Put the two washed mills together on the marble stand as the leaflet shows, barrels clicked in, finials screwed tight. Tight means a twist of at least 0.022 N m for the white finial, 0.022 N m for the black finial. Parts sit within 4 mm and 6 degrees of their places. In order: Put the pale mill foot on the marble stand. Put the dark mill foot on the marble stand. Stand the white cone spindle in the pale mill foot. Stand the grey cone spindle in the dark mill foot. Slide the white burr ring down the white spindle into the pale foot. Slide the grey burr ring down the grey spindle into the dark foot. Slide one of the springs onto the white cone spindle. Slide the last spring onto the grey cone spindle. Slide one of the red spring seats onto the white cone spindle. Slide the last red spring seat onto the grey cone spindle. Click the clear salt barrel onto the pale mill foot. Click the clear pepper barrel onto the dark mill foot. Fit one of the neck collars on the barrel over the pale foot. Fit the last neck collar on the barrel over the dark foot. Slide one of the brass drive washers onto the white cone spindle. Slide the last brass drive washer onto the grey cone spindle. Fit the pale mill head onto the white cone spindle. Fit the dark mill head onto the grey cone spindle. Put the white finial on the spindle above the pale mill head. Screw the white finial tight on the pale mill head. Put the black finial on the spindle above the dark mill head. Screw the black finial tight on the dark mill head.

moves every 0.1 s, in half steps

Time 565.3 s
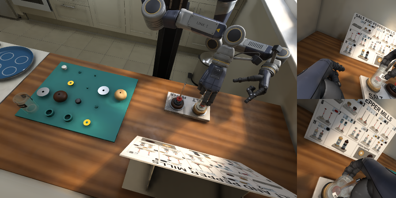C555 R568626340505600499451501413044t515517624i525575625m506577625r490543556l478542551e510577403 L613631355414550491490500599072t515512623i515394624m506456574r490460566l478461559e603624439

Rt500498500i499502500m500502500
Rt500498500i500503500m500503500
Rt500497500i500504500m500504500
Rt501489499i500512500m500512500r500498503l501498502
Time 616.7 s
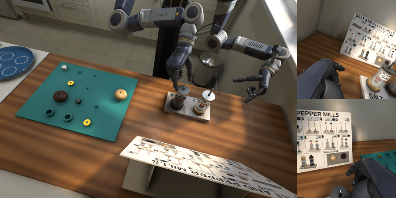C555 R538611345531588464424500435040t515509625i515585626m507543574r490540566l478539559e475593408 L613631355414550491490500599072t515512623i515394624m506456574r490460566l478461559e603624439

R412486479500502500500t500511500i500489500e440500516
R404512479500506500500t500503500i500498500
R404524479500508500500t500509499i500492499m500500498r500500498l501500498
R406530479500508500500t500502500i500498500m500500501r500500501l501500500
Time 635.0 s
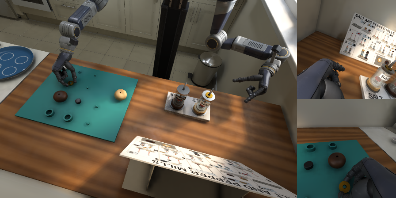C555 R414650372531588464424500435012t515528624i515566625m506544567r490541560l479541554e435603485 L613631355414550491490500599072t515512623i515394624m506456574r490460566l478461559e603624439

R504480502
R512460500
R530442496
R552436492e494494494
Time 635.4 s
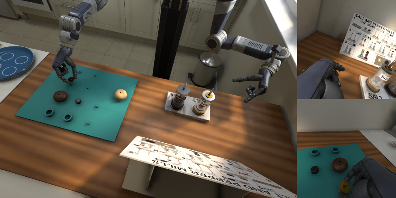C555 R418641371531588464424500435012t515527624i515566625m506544567r490541560l479541554e435603485 L612631355414550491490500599072t515512623i515394624m506456574r490460566l478461559e603624439

R574442487e498502488
R588454485e506512478
R594462483t501504500e510518470
R596466483e510516464
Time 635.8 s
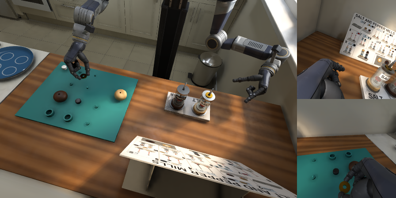C555 R435632368531588464424500435012t515527624i515566625m506544567r490541560l479541554e436605481 L613631355414550491490500599072t515512623i515394624m506456574r490460566l478461559e603624439

R598468483t501505499i501495499e508514458
R598468485t501504499i501496499e508512450
R596468485i501495499m500500499e506510444
R596468483t500505499i500494499r499501499l500500499e506506434
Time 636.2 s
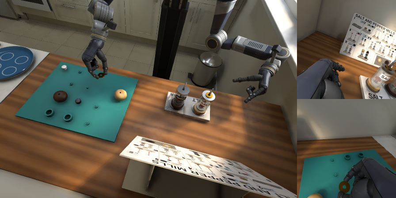C555 R456625364531588464424500436012t516528624i516566625m506544567r490541560l479541554e438608471 L613631355414550491490500599072t515512623i515394624m506456574r490460566l478461559e603624439

R596468483i500495499m500500499e507502426
R596468483i501495499m500500499e509496420
R596468485t500507499i501494499r500500499l500500499e513492414
R598468485i501493498m500500498r500501498e517488408
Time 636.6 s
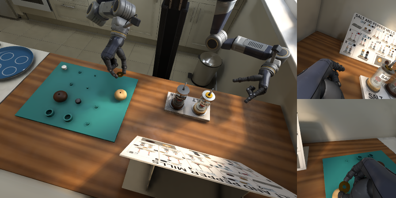C555 R480617360531588464424500436011t516528624i515566625m506544566r490542559l478541553e440607454 L613631355414550491490500599072t515512623i515394624m506456574r490460566l478461559e603624439

R598468485l500501499e525482404
R596468483t500507498e533478402
R596468483t500508498m500501499r500500499l500501499e541474404
R598470483m500501499e551472408
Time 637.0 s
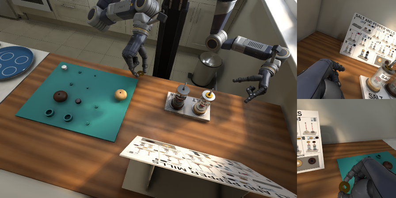C555 R501610356531588464424500436012t515528624i515565625m507545564r490543557l478542552e447603433 L613631355414550491490500599072t515512623i515394624m506456574r490460566l478461559e603624439

R598472483i501493498r500500499e559470414
R598476483m500500499l501500499e565470422
R594482485e566472434
R584490485e562476448
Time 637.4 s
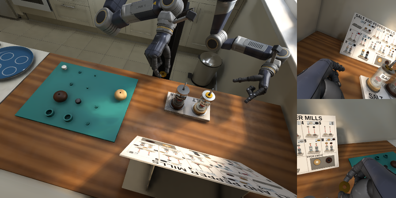C555 R522606352530588464424500435012t515528624i515565625m507545563r490543556l478542551e461596416 L613631355414550491490500599072t515512623i515394624m506456574r490460566l478461559e603624439

R566496486
R546498490
R522500498t501506498i501494499
R504498502t500503499i500497500m500500501r500500501l500499501
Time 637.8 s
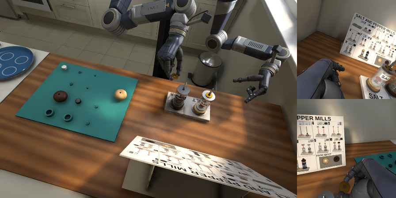C555 R531606350530588464424500435012t515528624i515566625m507545563r490543556l478542551e469594411 L613631355414550491490500599072t515512623i515394624m506456574r490460566l478461559e603624439

Rm500499503r500499502l500499502
Rm500499504r500499503l501499503
R498500502
hold
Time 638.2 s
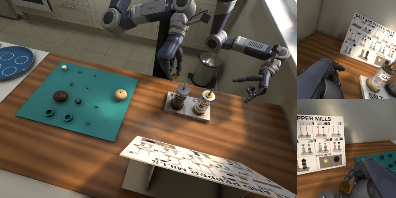C555 R530606350531588464424500435012t515528624i515566625m507544566r490542560l479541554e469594411 L613631355414550491490500599072t515512623i515394624m506456574r490460566l478461559e603624439

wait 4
R496498504
hold
hold
hold
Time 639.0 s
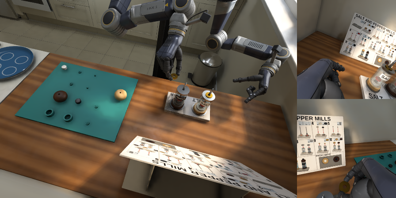C555 R530606350531588464424500435012t515528624i515566625m507544567r490542560l479541554e469594411 L613631355414550491490500599072t515512623i515394624m506456574r490460566l478461559e603624439

R514502498
R532504494
R542504492
R544506490e534486484
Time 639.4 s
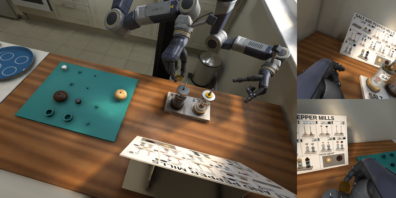C555 R536607348531588464424500435012t515528624i515566625m507544567r490542560l479541554e474593409 L613631355414550491490500599072t515512623i515394624m506456574r490460566l478461559e603624439

R538506492e528486486
R528504496
R514508500
R502514502
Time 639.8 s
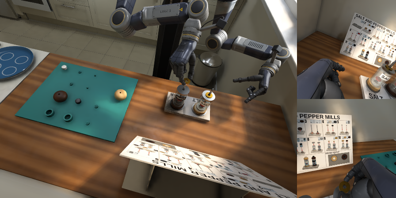C555 R543609347531588464424500435012t515528624i515566625m507544567r490542560l479541554e479591407 L613631355414550491490500599072t515512623i515394624m506456574r490460566l478461559e603624439

R498518502
R498520502
R498524502
R498526502
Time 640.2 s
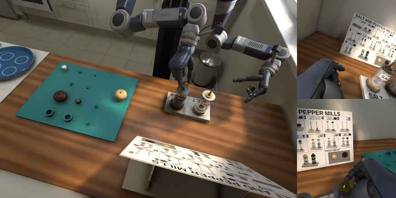C555 R543614347531588464424500435012t515528624i515566625m507544567r490542560l479541554e478594409 L613631355414550491490500599072t515512623i515394624m506456574r490460566l478461559e603624439

R498526504
R498526504
R498516502
R498506502t500502500m500500501r500500501
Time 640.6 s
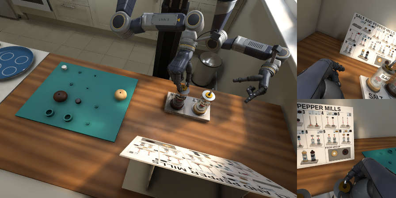C555 R543619347531588464424500435012t515528624i515566625m507544567r490542560l479541554e478596411 L613631355414550491490500599072t515512623i515394624m506456574r490460566l478461559e603624439

Rt500501500i500499500r500500501
Rt500499500i500501500m500500499r500500499
Rt500498500i500503500m500500499r500500499
Rt500497500i500504500
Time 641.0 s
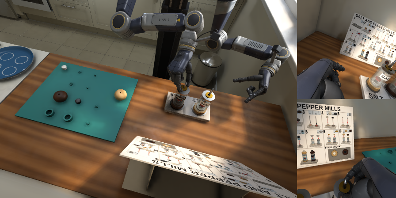C555 R543619347531588464424500435013t516527624i515567625m507544566r490542560l479541554e478596411 L613631355414550491490500599072t515512623i515394624m506456574r490460566l478461559e603624439

Rt500496500i500505500
Rt500493500i500507500m500500504r500500502l500500502
Rt499493500i500506500m500500506r500498503l500499504
Rt500496500i500505500m500500506r500498504l500499504
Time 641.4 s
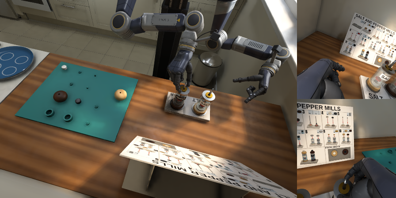C555 R542619347531588464424500435023t515520624i515574625m507543570r490541562l479540556e478596411 L613631355414550491490500599072t515512623i515394624m506456574r490460566l478461559e603624439

Rt500499500i500501500r500499503l500499503
Rt500501500i500498500m500500502r500500502
Rr500500502
hold
hold
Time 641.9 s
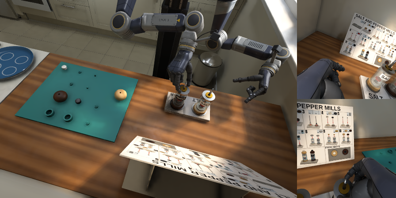C555 R542619347531588464424500435023t515520624i515573625m507543574r490540566l478539559e478596411 L613631355414550491490500599072t515512623i515394624m506456574r490460566l478461559e603624439

R488482504t500495500i500505500
R472470508t500487500i500513500e478490496
R444480512t500486500i500514500e454502510
R420500513e436518532
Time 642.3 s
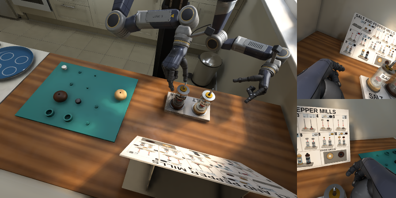C555 R534616348531588464424500435042t515508624i515587625m507543574r490540566l478539559e473596411 L613631355414550491490500599072t515512623i515394624m506456574r490460566l478461559e603624439

R406518517e428530549
R402528517e428532561
R402532517e431532571
R402532517e437528578
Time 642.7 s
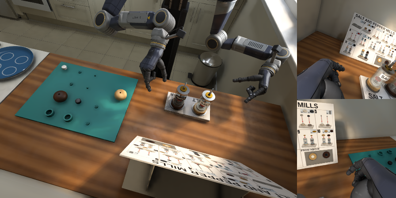C555 R513622351531588464424500435046t515505624i515588625m507543574r490540566l478539559e457603424 L613631355414550491490500599072t515512623i515394624m506456574r490460566l478461559e603624439

R402534519e445526582
R402534517e451522586
R402532517e459518586
R402534517e465512584
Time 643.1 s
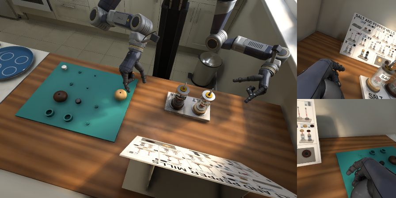C555 R492629354531588464424500435046t515505624i515588625m507543574r490540566l478539559e446608443 L613631355414550491490500599072t515512623i515394624m506456574r490460566l478461559e603624439

R408540515e471510580
R418544515e481506570
R440544512
R464540508
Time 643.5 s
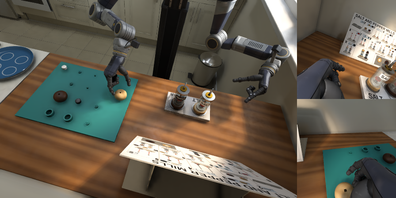C555 R476639357531588464424500435046t515505624i515588625m507543574r490540566l478539559e442610459 L613631355414550491490500599072t515512623i515394624m506456574r490460566l478461559e603624439

R484526504
R496508502
hold
hold
hold
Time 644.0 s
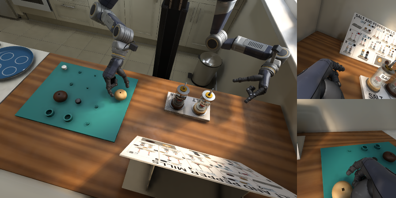C555 R475641357531588464424500435046t515505624i515588625m507543574r490540566l478539559e442610461 L613631355414550491490500599072t515512623i515394624m506456574r490460566l478461559e603624439

R500514502
R502530502
R502534502
R500528502e504502502
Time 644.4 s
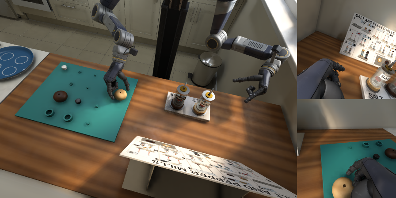C555 R475646357531588464424500435046t515505624i515588625m507543574r490540566l478539559e444612462 L613631355414550491490500599072t515512623i515394624m506456574r490460566l478461559e603624439

R500516502
hold
hold
Rt500505500i500496500
Rt500513500i500488500
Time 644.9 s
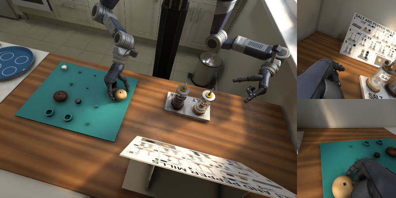C555 R475648357531588464424500435045t515505624i515588625m507543574r490540566l478539559e444612463 L613631355414550491490500599072t515512623i515394624m506456574r490460566l478461559e603624439

Rt500502500i500497500
Rt500505500i500496500
Rt501510499i501491499m500500497r500501498l501501498
Rt501515499i501486499r500500497
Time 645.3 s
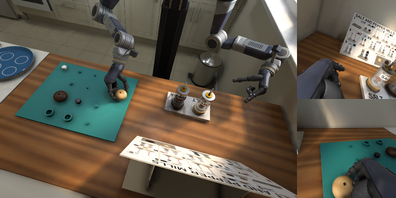C555 R475648357531588464424500435034t515513624i515581625m507544572r490540565l479540558e444612463 L613631355414550491490500599072t515512623i515394624m506456574r490460566l478461559e603624439

Rm500500497r500500497l501500497
Rt500515498i501485498m500500497r500500497l500500498
Rm500500497r500500497l500500498
Rt501515498m500500497r500500497l500500498
Rm500500497r500500497l500501498
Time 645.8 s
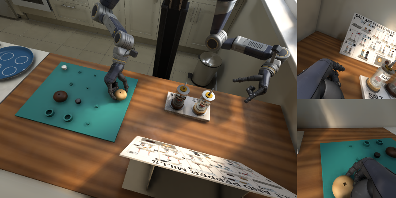C555 R475648357531588464424500435033t515514624i515580625m507544568r490540561l479540555e444612463 L613631355414550491490500599072t515512623i515394624m506456574r490460566l478461559e603624439

hold
Rm500500497r500501498l500501498
hold
hold
Rm500501498r499501499l500501498
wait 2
R504478500r500501499
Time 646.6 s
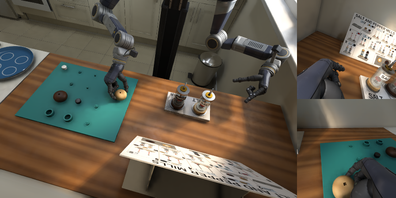C555 R475648357531588464424500435034t515514624i515580625m507545562r490541557l478542551e444612463 L613631355414550491490500599072t515512623i515394624m506456574r490460566l478461559e603624439

R510454500
R526434498
R542424496e494486446
R562424494e501482428
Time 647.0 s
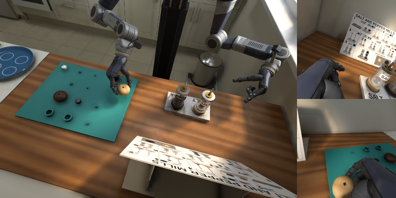C555 R481636356531588464424500435034t515514624i515580625m507545562r490542556l478542550e443610456 L613631355414550491490500599072t515512623i515394624m506456574r490460566l478461559e603624439

R574428493e513482416
R584434491e523480410
R586438491e531474406
R586438491e539470406
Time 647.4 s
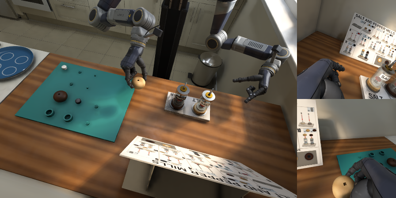C555 R496623354531588464424500435034t515514624i515580625m507545562r490542556l478542550e447605437 L613631355414550491490500599072t515512623i515394624m506456574r490460566l478461559e603624439

R586438491e547466408
R588438491e555460412
R588440491e561458418
R590446491e569458427
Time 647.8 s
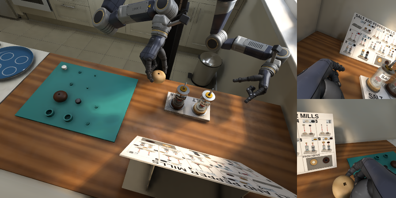C555 R518608351531588464424500435034t515514624i515580625m507545562r490542556l478542550e459597417 L613631355414550491490500599072t515512623i515394624m506456574r490460566l478461559e603624439

R594456489e576458437
R598468483e580460447
R598482481e582464459
R594498481e580472471
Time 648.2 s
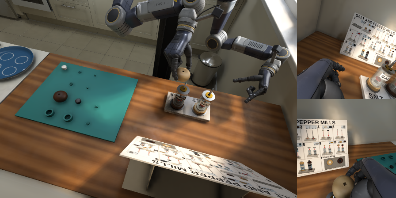C555 R539601347530588464424500435034t515514624i515580625m507545562r490542556l478542550e477588405 L613631355414550491490500599072t515512623i515394624m506456574r490460566l478461559e603624439

R586506481e572478481
R566508484e558484488
R544506490e540488494
R522504496
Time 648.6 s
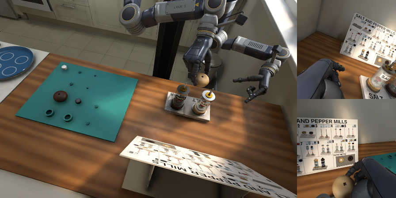C555 R555603343530588464424500435034t515514624i515580625m507545562r490542556l478542550e490584402 L613631355414550491490500599072t515512623i515394624m506456574r490460566l478461559e603624439

hold
hold
hold
hold
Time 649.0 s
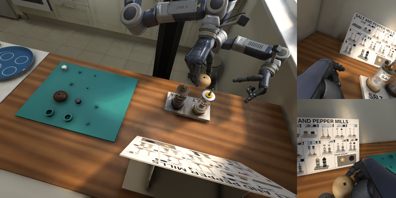C555 R555603343531588464424500435034t515514624i515580625m507545562r490542556l478542550e491584402 L613631355414550491490500599072t515512623i515394624m506456574r490460566l478461559e603624439

R516500500
R532504494
R540504492
R542504492
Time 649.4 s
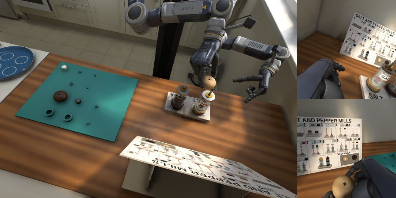C555 R561604342531588464424500435034t515514624i515580625m507545562r490542556l478542550e496583402 L613631355414550491490500599072t515512623i515394624m506456574r490460566l478461559e603624439

R538504494
R528504496
R514508498
R502514502
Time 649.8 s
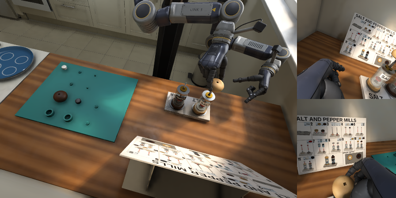C555 R568606340531588464424500435034t515514624i515580625m507545562r490542556l478542550e502581403 L613631355414550491490500599072t515512623i515394624m506456574r490460566l478461559e603624439

R496518504
R496518502
R498518502
R500518502
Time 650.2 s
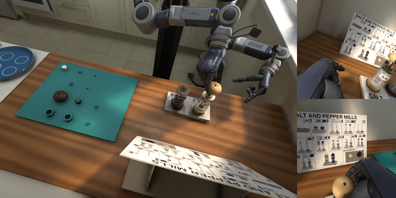C555 R568610340531588464424500435034t515514624i515580625m507545562r490542556l478542550e502583404 L613631355414550491490500599072t515512623i515394624m506456574r490460566l478461559e603624439

R500510504e498498500
R498502504
hold
hold
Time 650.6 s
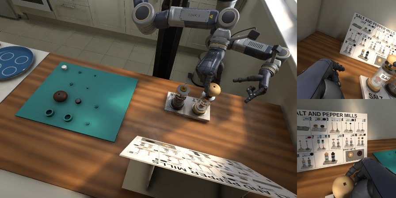C555 R568612340531588464424500435034t515514624i515580625m507545562r490542556l478542550e501583404 L613631355414550491490500599072t515512623i515394624m506456574r490460566l478461559e603624439

hold
hold
R500508502
R498518502
R498522504
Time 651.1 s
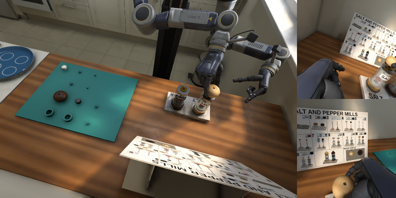C555 R568614340531588464424500435034t515514624i515580625m507545562r490542556l478542550e501584404 L613631355414550491490500599072t515512623i515394624m506456574r490460566l478461559e603624439

R498518504
R498510504
R498502502t500512499i501489499r500501500
Rt500504500i500496500
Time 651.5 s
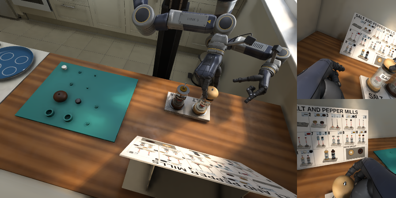C555 R568617340531588464424500435034t515513624i515580625m507545562r490543556l478542550e501585405 L613631355414550491490500599072t515512623i515394624m506456574r490460566l478461559e603624439

Rt500499500i500501500r500499500
Rt500498500i500502500r500499500
Rt500497500i500503500
Rt500496500i500504500
Rt500494500i500506500m500499505r500500503l500498504
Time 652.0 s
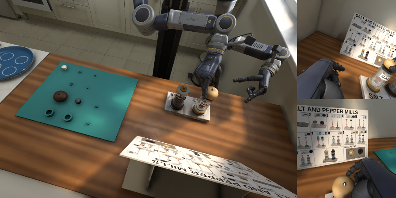C555 R568616340531588464424500435041t515509624i515585625m507545563r490542556l478542551e501585405 L613631355414550491490500599072t515512623i515394624m506456574r490460566l478461559e603624439

Rm500499506r500499503l500499503
Rm500500506r500499507l501498505
Rm500500506
Rm499500505l500500502
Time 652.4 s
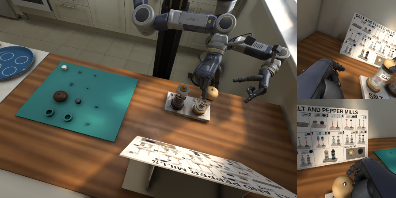C555 R568616340531588464424500435046t515505624i515589625m507544571r490541563l479539556e501585405 L613631355414550491490500599072t515512623i515394624m506456574r490460566l478461559e603624439

Rm499500504r500500502l500500502
Rm500500502r500500502
Rl500500502
Rr500500501l500500502
R498494504
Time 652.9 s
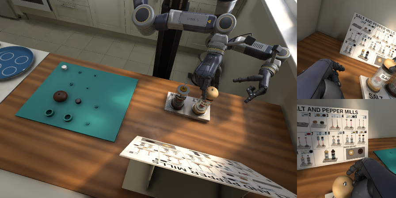C555 R568616340531588464424500435046t515505624i515589625m506544574r490541566l478540559e501585405 L613631355414550491490500599072t515512623i515394624m506456574r490460566l478461559e603624439

R498478504
R498456502
R488432502
R476420506e484468482
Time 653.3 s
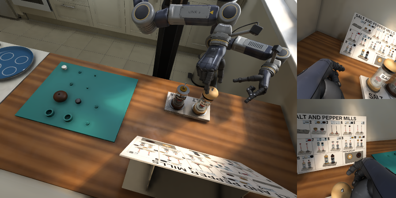C555 R566605340531588464424500435046t515505624i515589625m506544574r490541566l478539559e501582403 L613631355414550491490500599072t515512623i515394624m506456574r490460566l478461559e603624439

R444434508
R416458507
R400490509
R396512509e414534515
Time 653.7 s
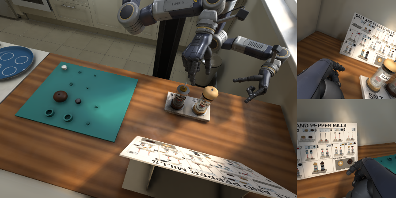C555 R548599342531588464424500435046t515505624i515589625m506544574r490541566l478539559e488583402 L613631355414550491490500599072t515512623i515394624m506456574r490460566l478461559e603624439

R398524511e412534523
R400526511e416534531
R398526511e420536541
R398526509e422534547
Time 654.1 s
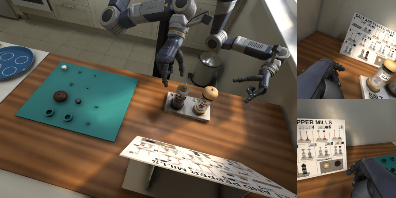C555 R526605343531588464424500435046t515505624i515589625m506544574r490541566l478539559e469591409 L613631355414550491490500599072t515512623i515394624m506456574r490460566l478461559e603624439

R398524509e426532553
R398524511e432530559
R396524511e436530566
R398526509e442528568
